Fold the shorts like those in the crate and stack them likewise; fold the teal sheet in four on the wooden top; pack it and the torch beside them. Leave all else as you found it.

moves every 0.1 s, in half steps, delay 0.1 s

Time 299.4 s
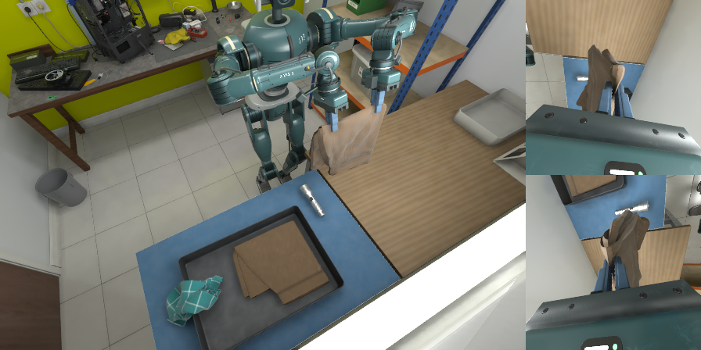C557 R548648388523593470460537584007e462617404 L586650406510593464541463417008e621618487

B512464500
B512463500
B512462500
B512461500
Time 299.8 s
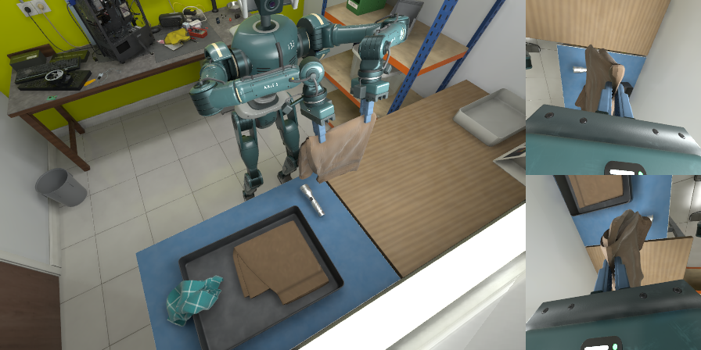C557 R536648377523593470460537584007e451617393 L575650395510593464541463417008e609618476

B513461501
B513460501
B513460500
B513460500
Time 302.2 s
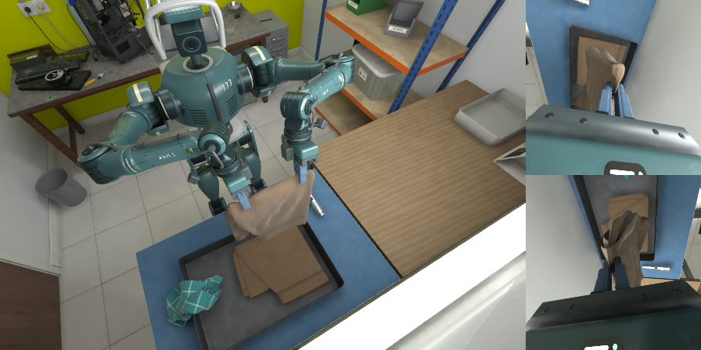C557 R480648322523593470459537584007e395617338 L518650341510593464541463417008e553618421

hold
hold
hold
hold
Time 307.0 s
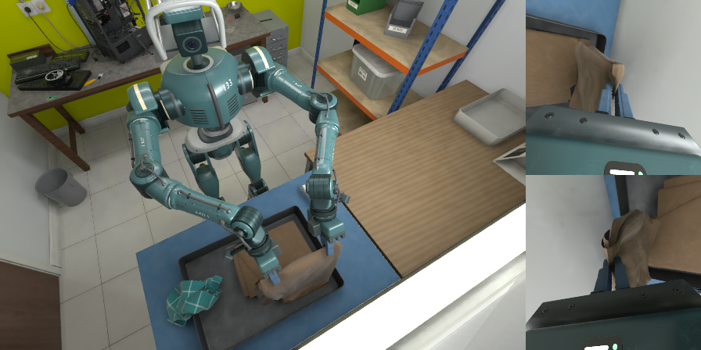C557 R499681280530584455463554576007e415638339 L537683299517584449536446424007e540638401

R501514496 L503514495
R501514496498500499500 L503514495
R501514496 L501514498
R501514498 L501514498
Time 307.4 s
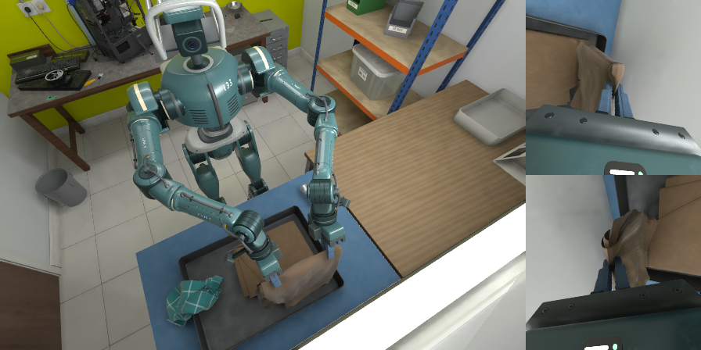C557 R500684279530584454463554575007e416640339 L538686297517584449537446424007e539640400

hold
R500502500
hold
hold
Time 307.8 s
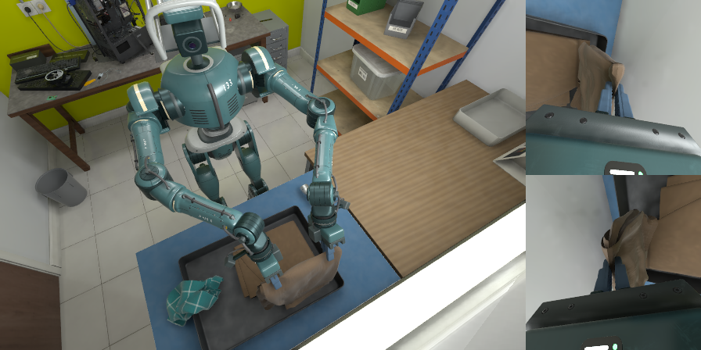C557 R500686279530583454464555575007e416641339 L538688297517584449536446424007e538641400

L500498500498498499500
hold
hold
hold
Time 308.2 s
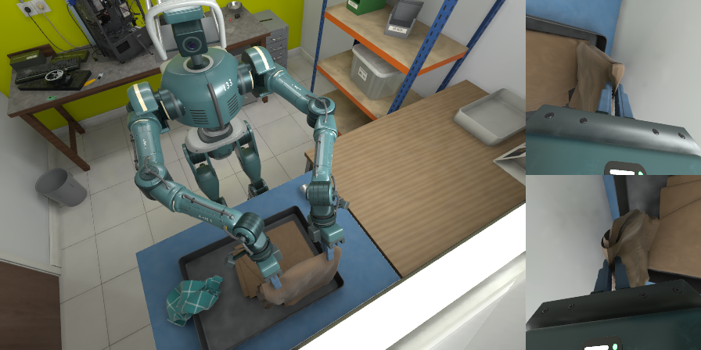C557 R500686279530583454464555575007e416641339 L538688297518584448537445425007e539641400

hold
hold
hold
hold
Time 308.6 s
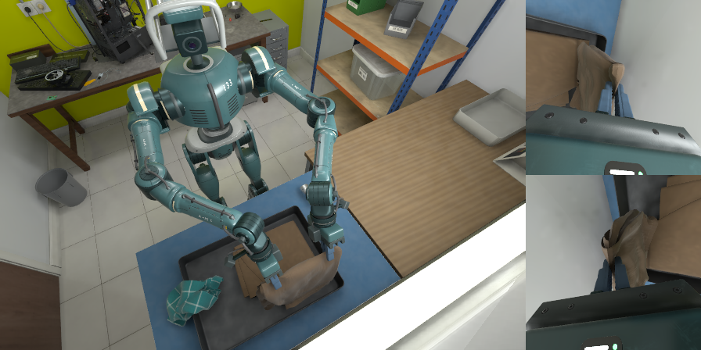C557 R500686279530583454464555575007e416641339 L538688297518584448537445425007e539641400

hold
hold
hold
hold
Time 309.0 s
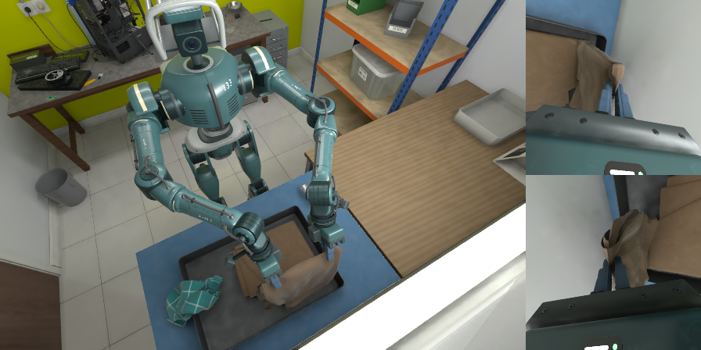C557 R500686279530583454464555575007e416641339 L538688297518584448537445425007e539641400

hold
hold
hold
R499514498 L501514498e498500499
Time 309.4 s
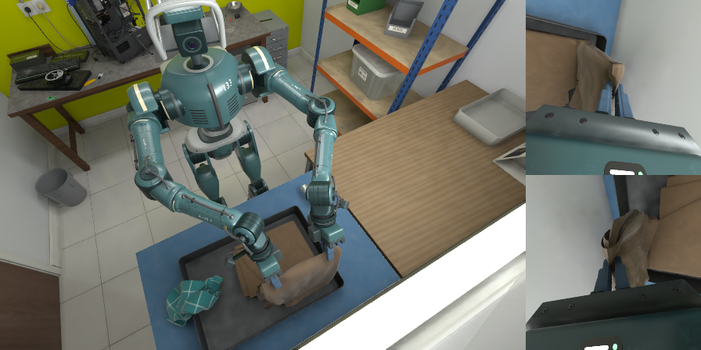C557 R500686279530583454464555575007e416641339 L538688297518584448537445425007e539641400

R501528496 L501528498
R501536496 L501536496
R501534496 L503536495500500500500
R499532498500500500500 L501532498
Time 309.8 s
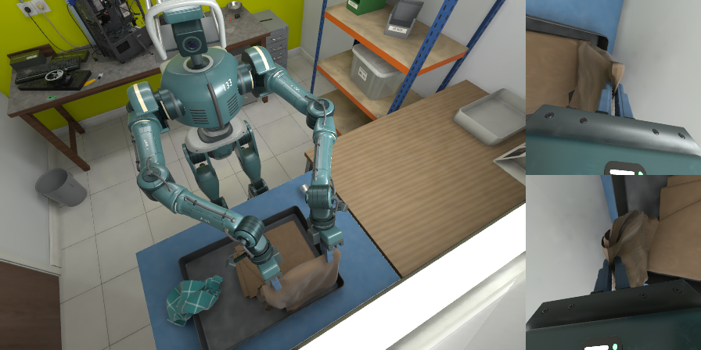C557 R500691278530583454463555575007e417644339 L538693296518583448537445425007e538643400

R500528500 L500528500
R498528501500500500500e506506498 L499528502500500500500
R498528501502500501500 L499528502502500501500
R498526501 L499528502
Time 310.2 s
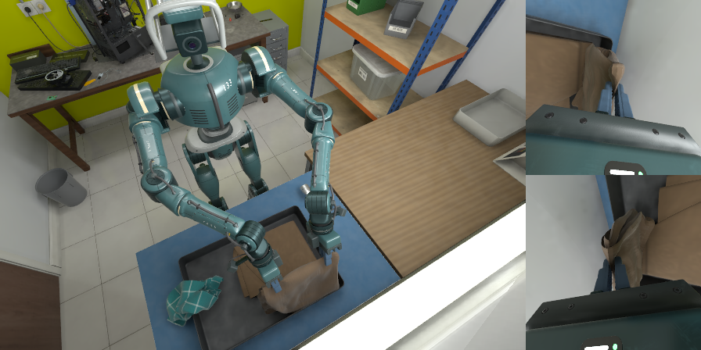C557 R500698278530584454463554575007e418647340 L538699296517584448537446425007e537647399

R497526503 L499526502
R494526508 L496528507502500499500e501506502
R493524512502500501500 L494524510e503504503
R491524513 L493522512e508506506
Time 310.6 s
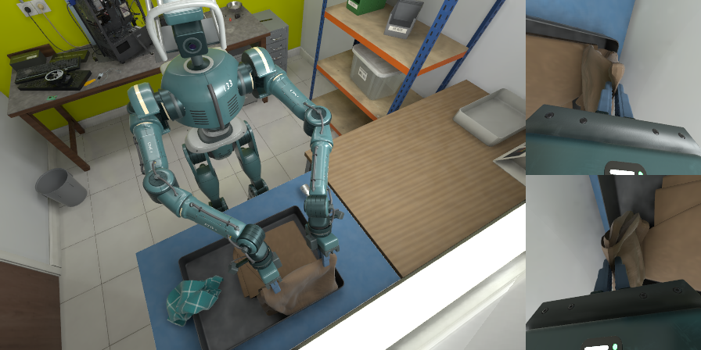C557 R499704278530584455463553576007e418649340 L538706297517585450537447424007e537649399

R492524515502500501500 L492524517502500501500e511508509
R489526520502500501500 L491526521505500503500e510508508
R486524525505500503500 L488524524505500503500
R485524527507500502500 L485524527505500503500
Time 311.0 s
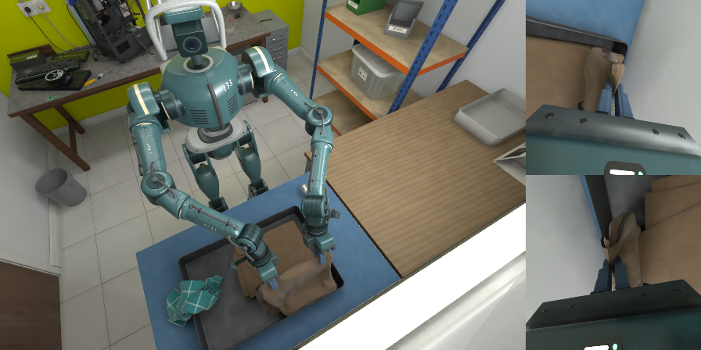C557 R498709282529586457462551577007e415650339 L536711300516586451538449422007e539651400

R485526527507500502500 L487526527507500502500
R486522525505500505500 L488524524507500502500
R486520525505500505500 L486520525507500502500
R486520525507500502500 L488518524507500502500
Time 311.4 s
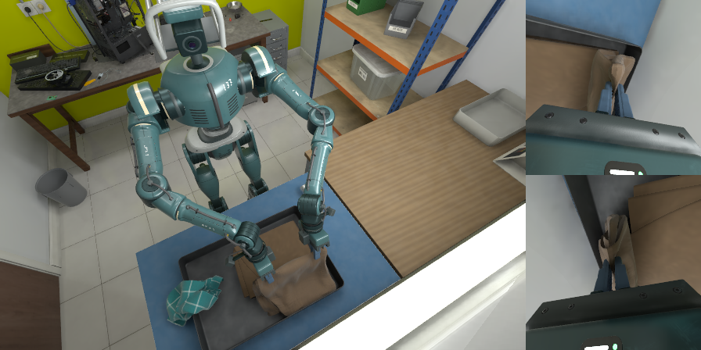C557 R494714287527588461461547580007e411652338 L533716306514588455538453420007e541652403

R486520525507500502500 L488518524507500504500
R486518525507500504500 L488520524505500505500
R488518524505500505500 L488520524505500503500
R488518524505500503500 L488520524507500502500
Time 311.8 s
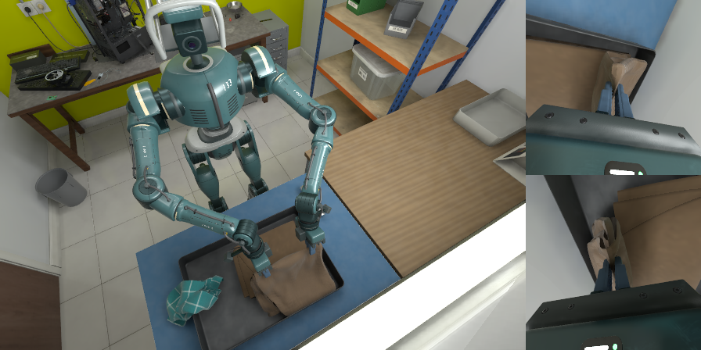C557 R492719293525591466460542582007e409654337 L530720311512591459540458418007e543654404

R487518522505500503500 L487518522507500502500
R491510513 L492510515
R497504505502500501500
L500500500
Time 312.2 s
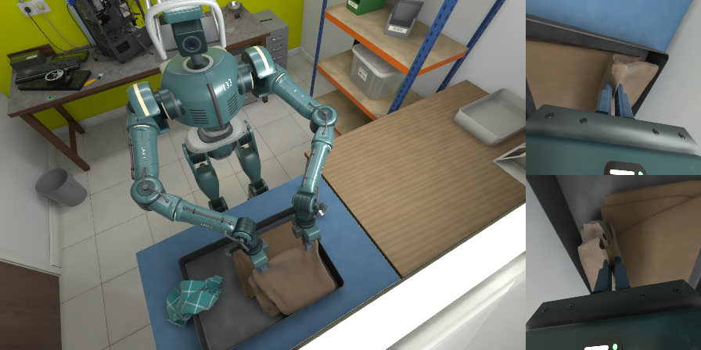C557 R489722297523592469459538583007e407655337 L528724315510592463540462417007e544655406

hold
hold
hold
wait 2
R492508510502500501500 L494508510502500501500
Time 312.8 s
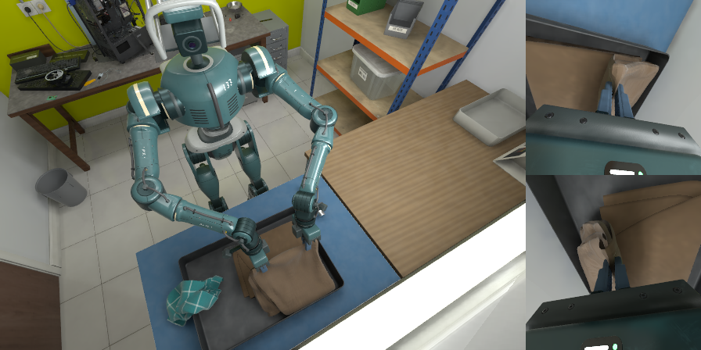C557 R489722297523592469459538583007e407655337 L528724315510592463540462417007e544655406

R487516520505500503500 L489516520505500503500
R486520525505500503500 L486520525507500502500e506498507
R486518525505502503500 L486520525507500502500
R486520525507502502500 L488520524507500502500
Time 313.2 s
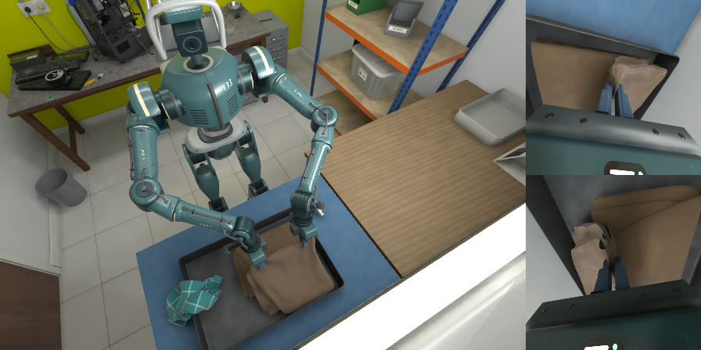C557 R487726301521594472459535584007e405656337 L525727319509594466541465415007e544656406

R486520525507500502500 L488520526507500504500
R488518524507500502500 L488518524505500505500
R487518522507500504500 L487518522505500503500
R487518522505500505500 L489518522507500502500
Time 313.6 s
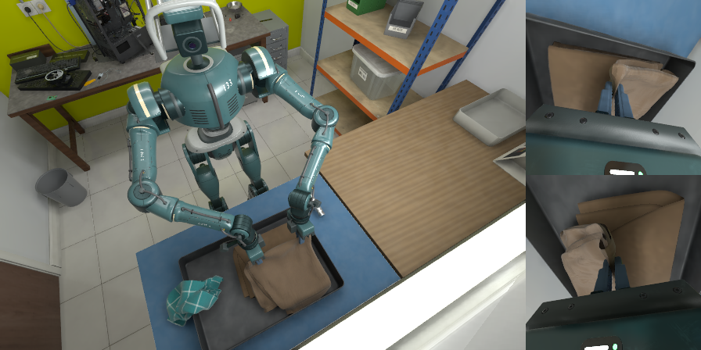C557 R485730306520595476459530586007e403658337 L523731324506595470542470414007e546657408

R489516520505500503500 L489518522507500502500
R489516520507500502500 L489518520505500503500
R489516520507500502500 L491516519505500503500
R494510514 L495510512
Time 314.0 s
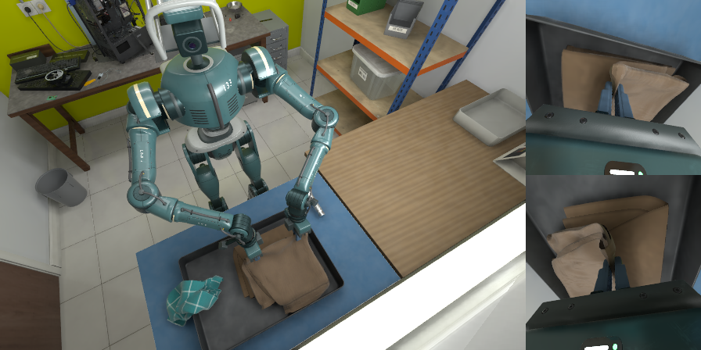C557 R482733310518596480458525587007e402660337 L520735329505596474542474413007e546659409

R497504505 L497504505502500501500
R498500501501500502500
hold
hold
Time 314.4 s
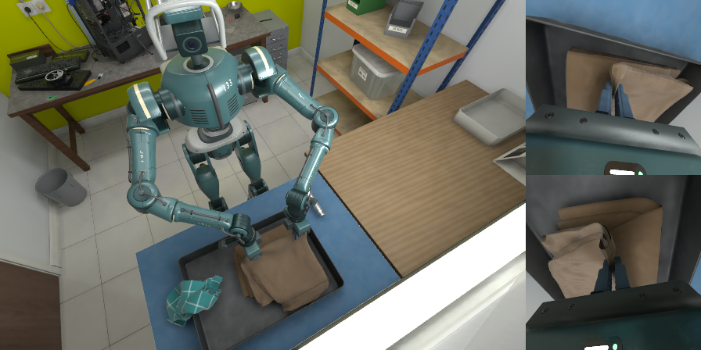C557 R481735311517597481458524587007e401660337 L520736330504597475542476413007e546660409

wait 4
R496504509502500501500 L496504507502500501500
R492508517505500503500e494496500 L492508517504500501500
R489512520507500502500e496498499 L489510522507500502500
R489510520507500502500 L489510520507500502500
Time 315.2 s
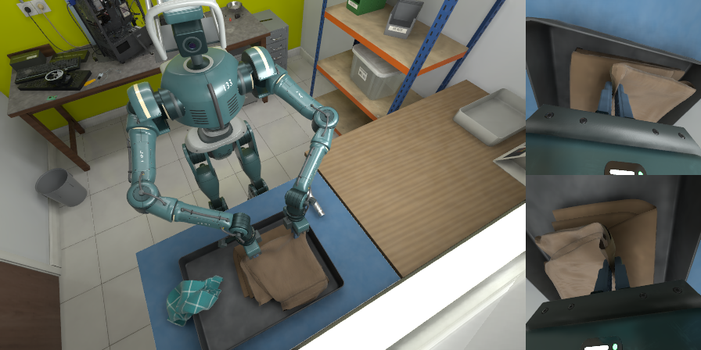C557 R481736313516597483457522588007e401660337 L519737332503597477542478412007e546660409

R489512520507500504500 L491512519505500503500
R489510520 L491512519505500503500
R489508522505500503500 L489510520505500503500
R487510522505500503500 L487508520505500503500
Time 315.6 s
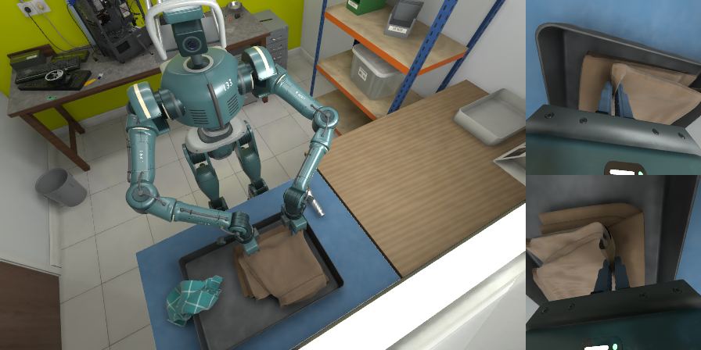C557 R478738317514598487457518588007e400661337 L517740336502598481543482411007e547661410

R487510522505500503500 L489510522505500503500
R489508520505500503500 L491510521505500503500
R491506513 L494506514
R495504505502500501500 L497502505502500501500
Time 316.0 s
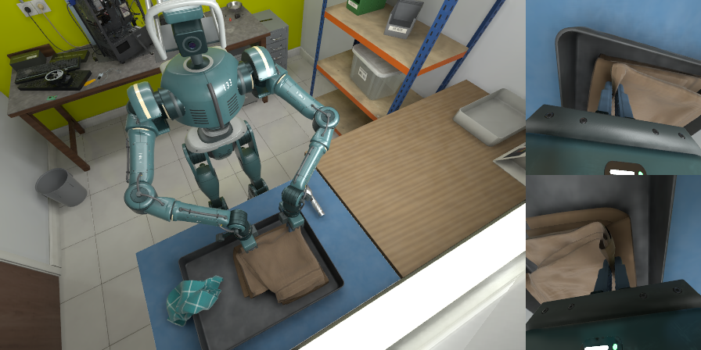C557 R476740321513599490457515589007e398662337 L514742340500599484543485411007e548662412

hold
R500500500
hold
hold
R498508501
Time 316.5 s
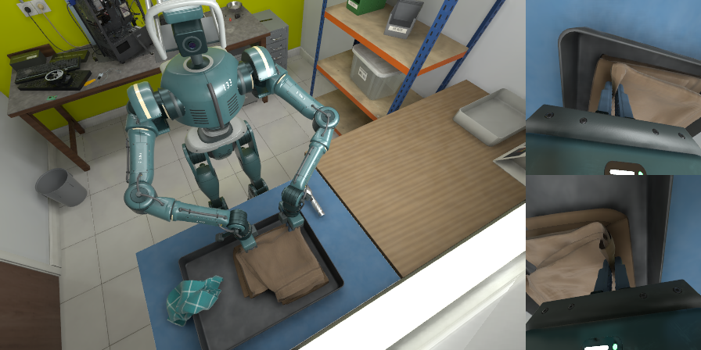C557 R476740322512599490457514589008e398662337 L514742340499599484543486411007e548662412

R498514501500500500515
R497512505
R497502505500500500510
R499484502499500498500
